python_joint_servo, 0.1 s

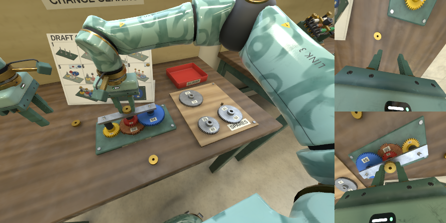R joints 125 8 -104 86 -101 98 -126, 531 7 107, 0 -1 -100, 18 98 -1, 31. L joints 126 45 -104 95 -111 108 -75, 568 245 125, 1 0 -100, -100 -1 -1, 44. Torso joints 173. Base. Camera 219 -27 411, 62 -23 -75, -35 -94 0
right.servo_j([2.184, 0.145, -1.808, 1.494, -1.757, 1.706, -2.199])
right.gripper.move(0.031)
left.servo_j([2.200, 0.787, -1.807, 1.661, -1.939, 1.877, -1.316])
left.gripper.move(0.044)
torso.move(0.173)
base.move(0.000, 0.000, 0.000)

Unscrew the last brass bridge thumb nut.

right.servo_j([2.203, 0.140, -1.828, 1.497, -1.730, 1.686, -2.662])
right.gripper.move(0.043)
left.servo_j([2.200, 0.788, -1.807, 1.663, -1.939, 1.876, -1.315])
